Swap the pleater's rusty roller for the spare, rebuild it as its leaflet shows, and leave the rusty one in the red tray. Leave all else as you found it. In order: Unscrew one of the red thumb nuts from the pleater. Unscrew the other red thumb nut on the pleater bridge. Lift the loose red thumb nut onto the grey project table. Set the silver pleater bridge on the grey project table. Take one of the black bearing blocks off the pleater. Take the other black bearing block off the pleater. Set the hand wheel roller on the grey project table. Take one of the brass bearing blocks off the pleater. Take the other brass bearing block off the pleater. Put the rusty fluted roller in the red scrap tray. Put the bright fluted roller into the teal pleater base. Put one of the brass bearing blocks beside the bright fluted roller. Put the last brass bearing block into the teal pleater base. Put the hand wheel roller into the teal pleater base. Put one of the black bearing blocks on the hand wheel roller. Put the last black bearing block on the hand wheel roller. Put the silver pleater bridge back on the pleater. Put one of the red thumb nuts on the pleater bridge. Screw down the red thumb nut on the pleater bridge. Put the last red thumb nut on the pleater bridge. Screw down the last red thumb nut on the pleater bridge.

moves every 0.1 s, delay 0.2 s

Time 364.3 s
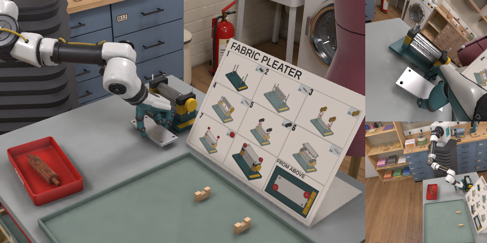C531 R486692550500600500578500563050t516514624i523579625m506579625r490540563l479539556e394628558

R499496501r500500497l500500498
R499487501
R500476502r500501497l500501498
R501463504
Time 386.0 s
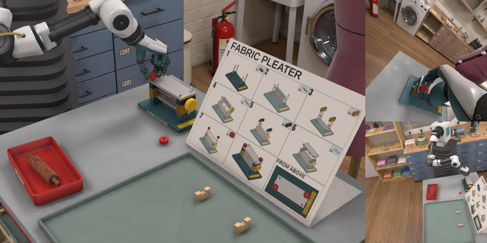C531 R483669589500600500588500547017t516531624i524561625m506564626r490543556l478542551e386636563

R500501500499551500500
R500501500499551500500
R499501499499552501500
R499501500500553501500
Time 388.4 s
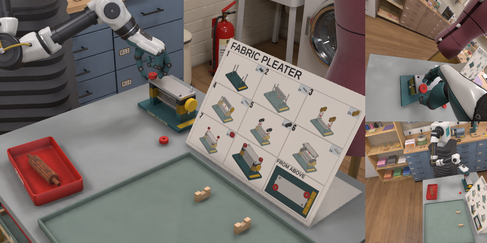C531 R483668588500600499599501512033t515523624i523571626m506571626r490541563l479539559e385648580

R501497502501452500500
R502497501501451500500r500499501
R501498501501450500500
R501498502502449500500
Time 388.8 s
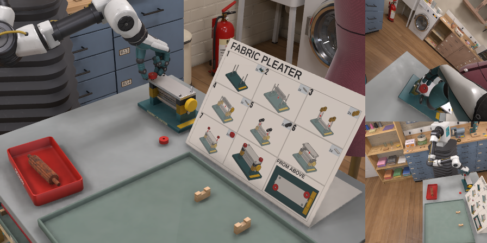C531 R483668588499600498568502574033t515523624i523570626m506571626r490541566l478539559e389634562

R501498502501446500500
R500499502501452500500t500509500i501489500m500490500
R500500502500472501500t500503499i500497499m500498499
R499501501500491501500t500501500i500496499m500497499
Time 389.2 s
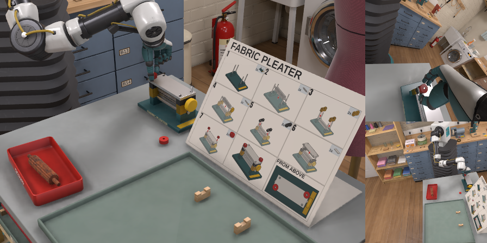C531 R484668588501600500491500600029t515525624i524568626m506568626r490540566l478539559e412635573

Rt500501500i500497500m500498500
Rt501509498i499492499m500493499r500500498l500500499
Rt502517495i499490497m500491497r500500497l501500497
Ri499490497r500500497
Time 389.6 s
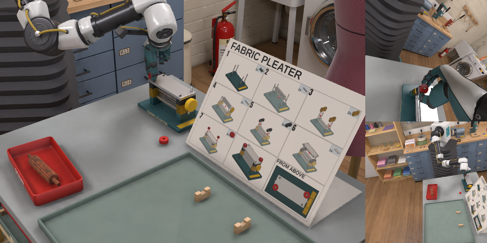C531 R483669588500600500483500599020t515529624i524563626m506564625r490540566l478539559e414635576

R500498501499509500500t501516496m500492497r500500497l501501497
R499498501499530500500r500500497
R498498500500547499500t500516495i498490497m499491497r500500497l500500498
R498498500500552499500t501517495r500500497l500500498
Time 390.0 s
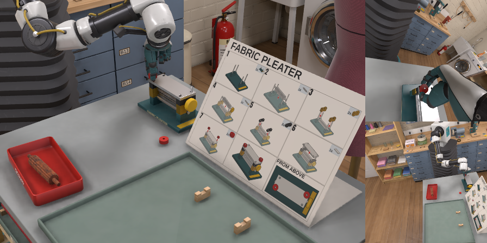C531 R483669588499600499503501600018t516530624i525562625m507563625r490540561l479540555e409635572

R499499501500552499500m499490496l500500498
R500499501500550499500r500501497l500501498
R500498501500548499500
R500499501500548500500
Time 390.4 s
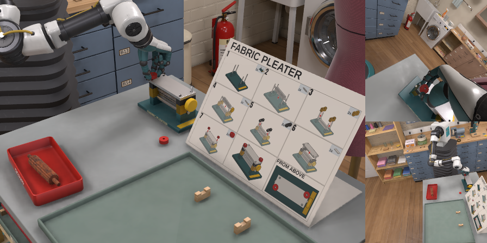C531 R483669588500600500564501577017t514531624i525562625m506564625r490540559l479540553e394634563

R500499501500549500500t503517495r499501499l500501499
R500498501499550500500
R500498501499550500500
R500499501499550500500r500502499l500500499
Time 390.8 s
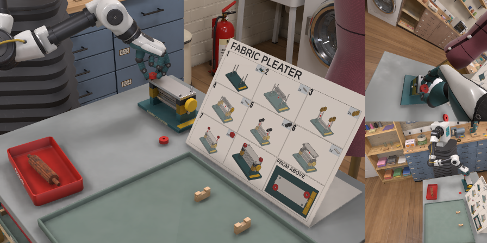C531 R483669589500600501599500516017t515530624i525562625m506563625r490541557l478541552e384642570

R499499501499551500500
R499499501499554501500
R500499501499555501500
R500499501499556501500
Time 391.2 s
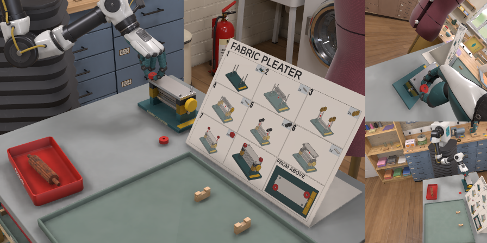C531 R483669589501600501576500435017t516530624i525562626m506563625r490543556l478542551e392656609

R499499501499557501500
R499499501500554501500
R499498501500536501500
Rt501514496i498492498m500493497
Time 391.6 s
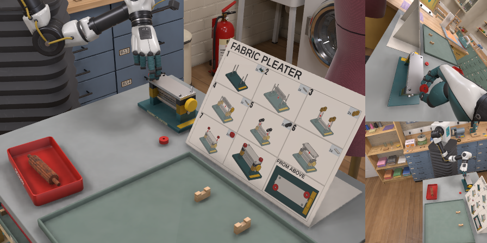C531 R483669589501600500504500400017t516530624i525562625m506563625r490543556l478542551e408652622

Rt501505499i499497499m500497499
R499498501500497500500t500499500i500501500m500501500
R499498501500479500500t500497500i500503500m500503500
R499497501500457500500t500496500i500505500m500505500
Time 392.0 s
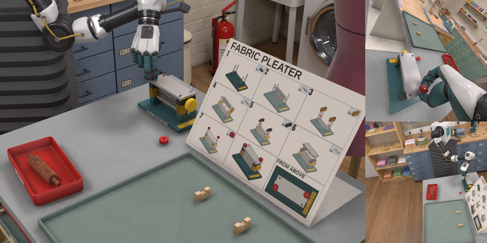C531 R483669589500600500493500400019t515529624i524562626m506563625r490543556l478542551e411651622

R498495501500446500500t500494500i500508500m500506500r500499502l500499501
R498495501500443499500t500496500r500498506l501498505
R499496500500444499500t500498500i499503500m500502500r500499504l501499504
R500497500500444499500r500497504l501499503
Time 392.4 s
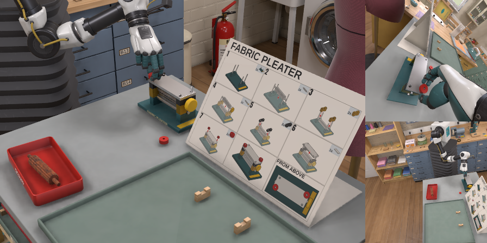C531 R483668589499600500560501420032t515523624i524570626m506570625r490542558l478540552e397656615

R500498501500447499500r500498504l501498503
R500498502500449499500
R500498502501450500500l500500502
R500498502501449500500r500500502l500500501
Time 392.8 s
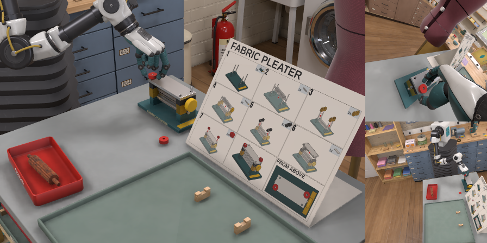C531 R483668588500600499598500478033t515523624i523571626m506570625r490539563l479538557e388654594

R500498501501451500500l500500501
R500498501501452500500r500501501l500500501
R501497501501452500500r500501501l500501501
R501497501502452500500
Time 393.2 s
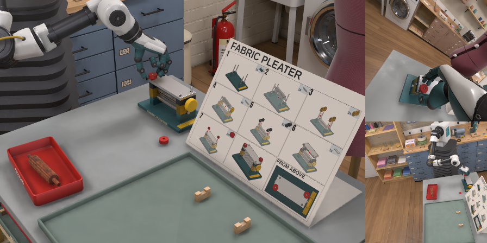C531 R483668588500600498582501557033t515523624i523571626m506570625r490540565l479538559e387636563

R501498500501451501500
R501498501501448501500
R501499501501445500500
R501499502501456500500t500511500i500489500m500489500
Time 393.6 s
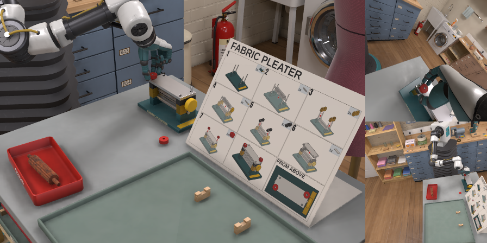C531 R483668588500600499533501594033t515523624i523571626m506570625r490540566l478539559e398633564

R500500502500477501500t500505499i500496499m500498499
R499500501t500503500i500495500m500496500
Rt500502499i500496499m500498499
Rt501510498i499492499m500493499r500500498l501500499
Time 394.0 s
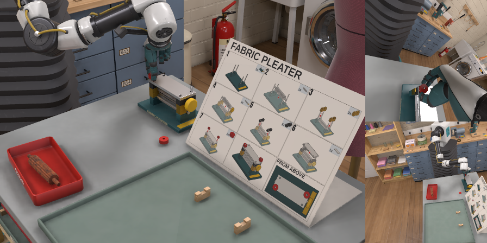C531 R484669588500600500483500599022t515528624i524565625m506565625r490540566l478539559e414635575

Rt501517495i499489497m499491497r500500497l501500497
Rt502519494i498489496m499491496r500500497
R499499501500513500500t502513497i499492498m500494498r500500497l501500497
R499499500500535500500t502512497m500495498r500500497
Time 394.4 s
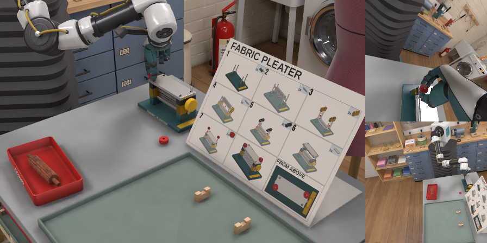C531 R483669588500600500483500599018t515530624i524563626m506562625r490540563l479539557e415635576

R498498500500550499500t502513496i499492497r500500497l500500498
R498499500500552499500t502515495i498490496m500493497r500500497l500500498
R499499501500551500500t502517494i498489496m500492496l500500498
R499499501500550500500m500491496r500501497l500501498
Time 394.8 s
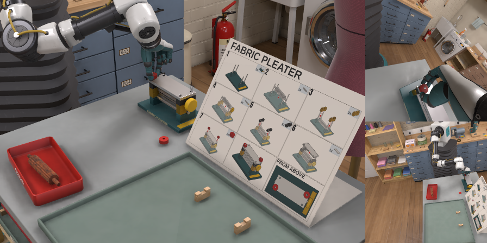C531 R483669588500600499535501594018t514531624i524563626m506563625r490540560l479539554e402634567

R499499502500550499500t503517495
R499498502500550499500l500501499
R499498502500551499500r499501499l500501499
R500498502499551500500
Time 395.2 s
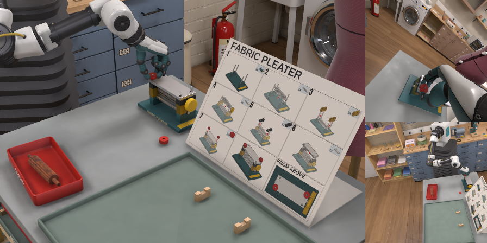C531 R483669588500600500589500546017t514531624i524563625m507563625r490541557l479540552e387636563

R500498502499550500500
R500499502499551500500r500501499l500501499
R500499501499553500500
R500499501499554501500
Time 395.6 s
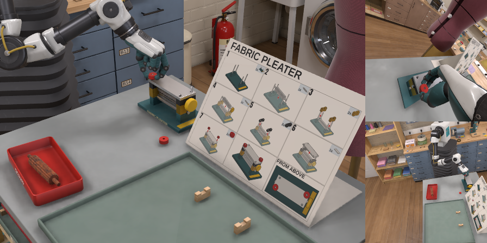C531 R483669588500600501597500474017t515531624i524563625m507563625r490542557l478541551e385652588

R500499502499555501500
R501499502499557501500
R501498501499558501500
R500498501499551500500
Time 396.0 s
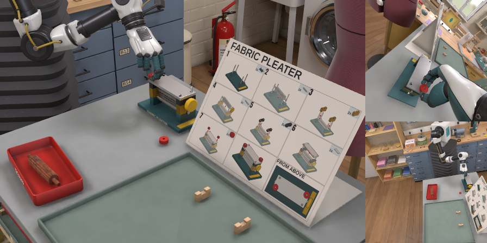C531 R483670589500600501539500408017t515530624i524563625m507562624r490542556l478542551e401655619

R500498501499529500500t504518494m499493498r500501500
Rt503512496i499493498m499495498
Rt501503500i500498500m500499500r499500500
R500498501500493500500t500499500i500502500m501501500r500499500
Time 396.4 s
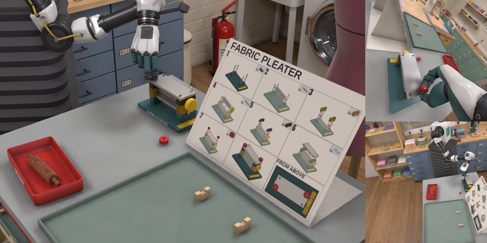C531 R483669589500600500493500400018t514530624i524562625m506562625r490543556l478542551e411651622

R500497501500473500500t500497500i500504500m501504500
R499496501500453500500t500495500i500507500m500506500r500499501l500500501
R498496501500445500500t501494500m500507500r500500503l500498504
R498496501500444500500t501497500r500499504l501497504
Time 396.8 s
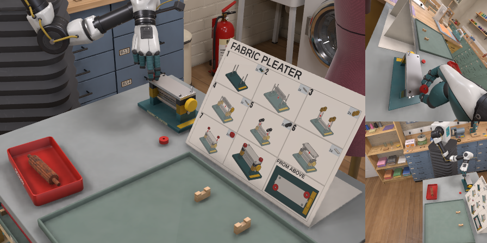C531 R484669589500600500530500405025t514526624i524567625m507566625r490542556l478542551e404654620

R498496501500444499500i499501500m500502500r500499507l501499504
R499497501500446499500l501500502
R499498501500447500500r500499504l500500502
R499499501500449500500r500500502l500500502
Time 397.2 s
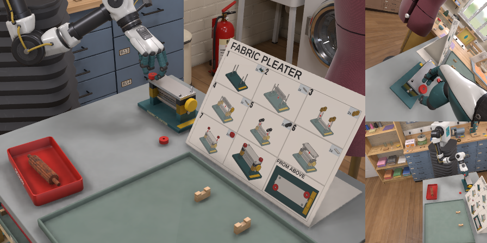C531 R483668588500600499590500457033t515523624i524570626m507571625r490541563l478540556e389655600

R500499501501450500500r500500502
R500499502501451500500l500500502
R500499501501451501500
R500499500501452501500
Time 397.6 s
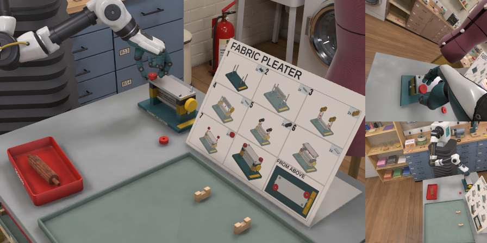C531 R483668588500600498595500530033t515523624i523570626m506571625r490540566l478540558e384642570

R501498500501453500500l501500501
R501498500501452500500
R501498501501450501500
R501499501501448501500
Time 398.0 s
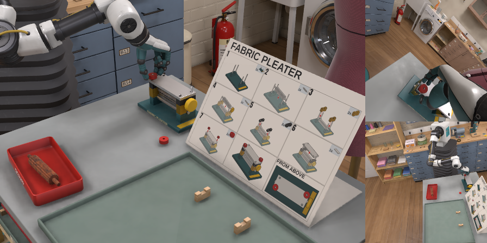C531 R483668588501600498560501580033t515523624i523570626m506571625r490540566l478539559e391633562

R500499501501447501500t500503500i500496500m500497500
R500500502501462501500t500506500i500493500m500494500
R499501502500483501500t501506499i500496499m500497499r500500499
Rt500504500i500494500m500495500r500499500
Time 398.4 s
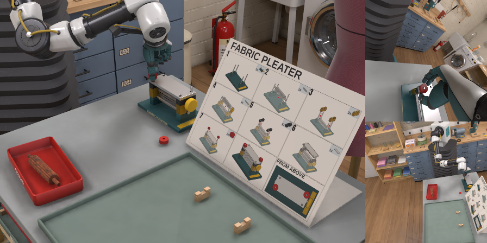C531 R484669588501600500490500600029t515525624i523568626m506569625r490540566l479540559e410635572

Rt500503501i500499500
Rt500497501i500501500
Rt500501500i500497499m500499500r500501500
R500499501500502500500t501508497i499493498m500496498r500501498l500500499
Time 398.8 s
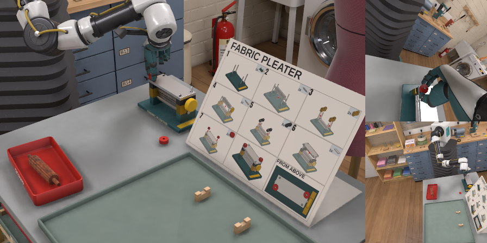C531 R483669588501600500483500599021t515529625i524565626m506565625r490540566l479540559e414635576

R499499501500519500500t501515496i499490498m499494498r500500497l500500497
R499499500499541500500t501513496r500500497
R498498500500552500500t502513496r500500497l501500497
R498498501500552499500t503514496i498489497m500494498r500500497
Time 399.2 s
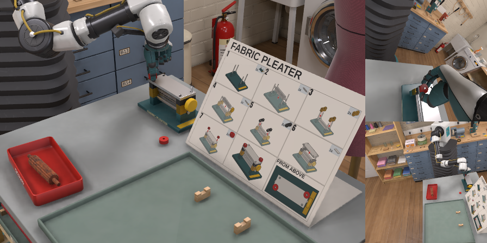C531 R484670588500600500502500600018t514531624i524564626m506563625r490540564l479540557e411635573

R499498501500549499500t503516495i498488496m500493497r500500497l501501498
R499499502500549500500t504516495r500500497l500500498
R499499502500548500500l500500498
R499498502500549499500r500501497l500500498
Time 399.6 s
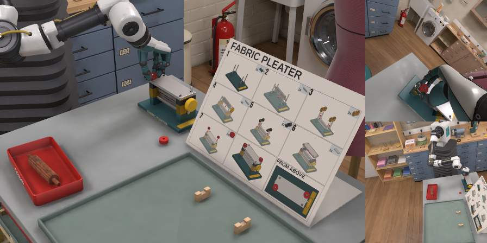C531 R483669588500600500570501571017t514532624i524564626m506563625r490540560l479540555e392634562

R499498502499549499500
R500498501499550500500
R500498501499550500500r500501499l500501499
R500498502499551500500
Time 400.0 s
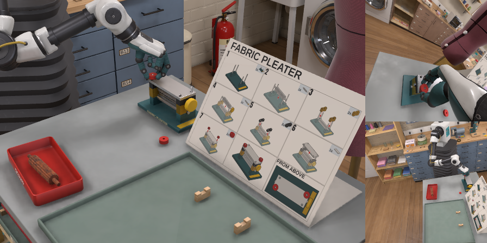C531 R483670588500600500600500507017t514531624i525563626m506562625r490541557l479540552e384645574

R500498502499554501500
R500499501499555501500i497488496r499501499l500501499
R500499502499556501500
R500498502499558501500
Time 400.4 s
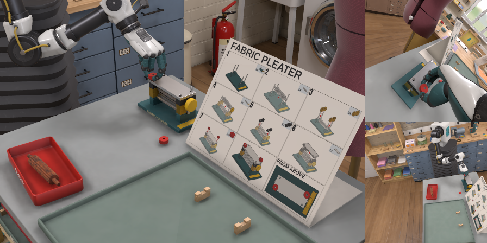C531 R483670588501600501570500429017t514531624i524563625m506562624r490542556l478541551e394656611

R501498502500558501500
R500498502499547501500
R500498501499524501500
Rt503510497i499494498m500497499
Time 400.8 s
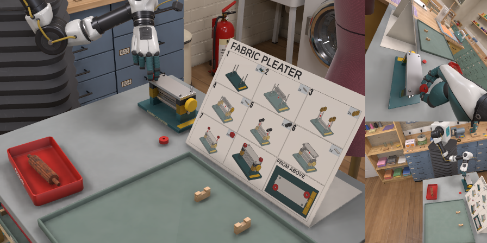C531 R483670589501600501505501400017t514531624i523563625m506562624r490542556l478542551e406653621

Rt501501500i500499500m500499500
R499497501500489500500t500498500i500502500m500502500
R499497502500467500500t500497500i500504500m500504500
R499496502500451500500t501495500i500507500m500507500r500499502l500499501
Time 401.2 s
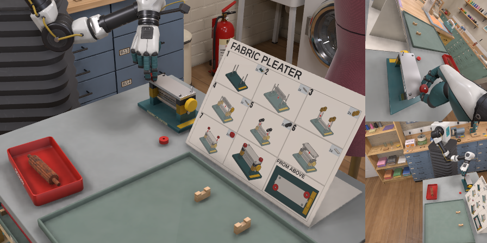C531 R483670589500600500494500400019t513529624i524564626m506562625r490542556l478542551e411651622

R498495501500445500500t501495500m501507500r500499504l500498504
R498495500500443500500t501497500i500503500l501497504
R499497500500445499500m500502501r500499506l501499505
R500498501500446499500m500500501
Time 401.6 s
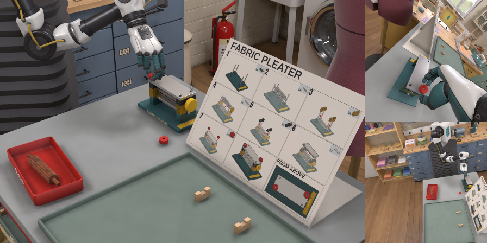C531 R483668588499600500569500428032t514524624i524571626m506570625r490541559l478540554e395656612

R499499501500448500500r500500504l500500503
R499499501501450500500r500500502
R499499502501450500500r500500502l500500502
R500498502501451500500
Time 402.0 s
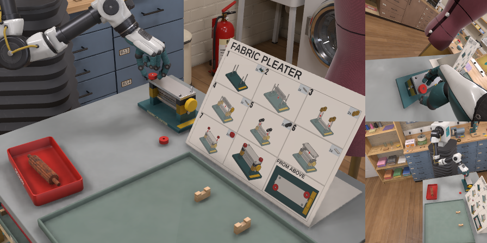C531 R483668588500600499600500497032t514523624i524570625m506571626r490540564l478539558e385649582

R500499501501451501500l501500501
R501498500501452501500
R501498500501452500500
R501498500501452500500
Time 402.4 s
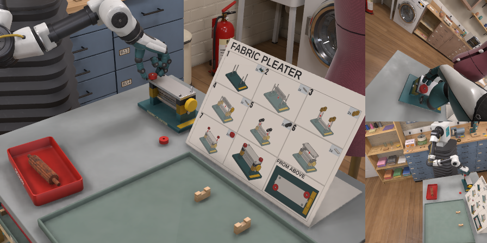C531 R483668588500600499577501564032t514523624i524570625m506570626r490540566l479539560e388635562

R501499500501451501500
R501499500501447501500
R501499501500447501500t501505500i500494500m500494500
R500500502500466501500t501502500i500498500m500499500
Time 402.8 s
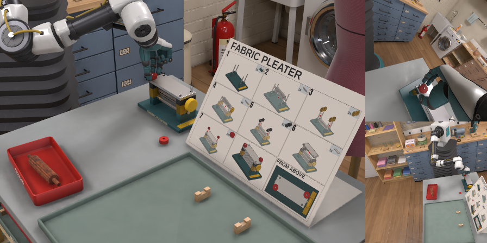C531 R483669588501600499524501597032t514523624i524570625m506570626r490540566l479539560e400634565

R499501502500487501500t501508499i500496499m500496499r500500499l500500499
Rt500503501i500494500m500494500r500500501l500499500
Rt500503500i500496500m500495500
Rt500497500i500501500m500495500r500500501l500500501
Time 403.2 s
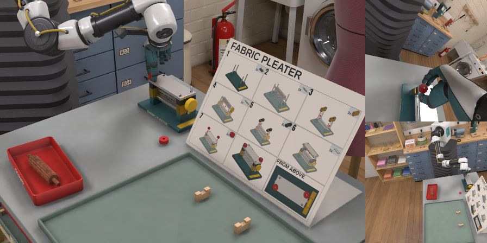C531 R484670588501600500483500599022t515529624i524566625m506565625r490540566l479539559e414635576

Rt501505499i499497499m500497499r500500499l500501500
R499499501500504501500t501513497i499493498m500494497r500500497l501501498
R499499500500524500500t502520494i499489497m500491496
R498499500499544500500t501513496i499493498m500494497r500500497l501500497
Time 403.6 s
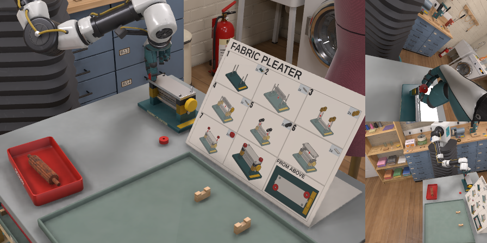C531 R484669588500600500484500599020t515529624i524565625m506563626r490540566l479539560e414635576

R497498500500552500500r500500497
R498499501500551499500t502515495i498491497m499493497r500500497l500500498
R499499501500551499500t504516495i498490497m499491496r500500497l500500498
R499498502500550499500r500500497l500500498
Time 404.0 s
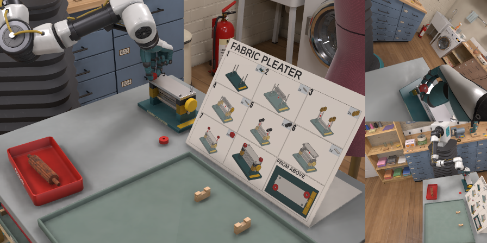C531 R483670588499600499544501590017t514532624i524564625m506563625r490540562l479539556e400634565

R499499502500550499500l500501498
R500499502500549499500t503516495r500501497l500501498
R500498502500551500500
R500498502500550500500m500492497l500501498
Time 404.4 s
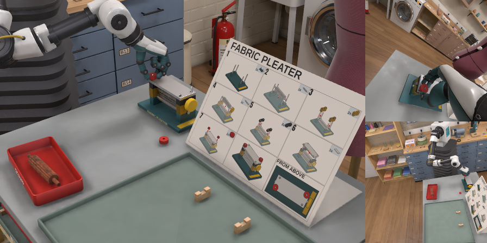C531 R483670588500600500593500538017t515532624i524564625m506562625r490540559l479540554e385638565

R500498502499551500500
R500499501499552500500r500501499
R500499502499554501500
R500498502499556501500
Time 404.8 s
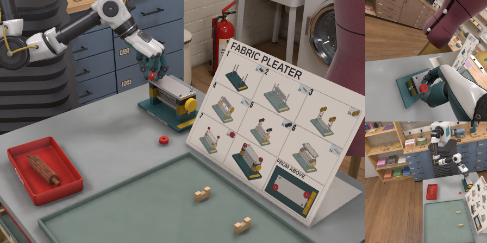C531 R483670588501600501594500465017t515531624i524564625m506562625r490541557l478541552e386653591

R501499502499557501500t502517494m500493497r499502499
R501499501499558501500
R501498501499557501500
R500498501499541501500
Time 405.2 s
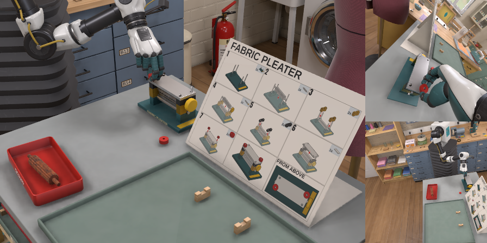C531 R483670589501600501539500408017t515531624i524564625m506562625r490543556l478541551e399655617

R500498501499518500500t503516495m500494498
Rt502507498i499496499m500497499
R499498501500500500500t501500500i500501500m500501500
R499497501500483501500t501498500i500503500m500502500
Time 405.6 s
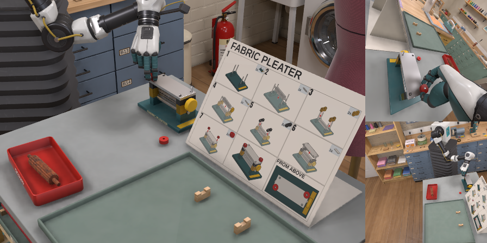C531 R483670589501600500492500400017t513531624i524563625m506562625r490543556l478541551e411651622

R500496501500461501500t501496500i500505500m500504500
R499496501500447500500t500495500i500506500m500507500r500499502l500499502
R498495501500444499500t500494500i500504500m500506500r500498506l500499503
R498496500500444499500t500497500r500499504l501497504
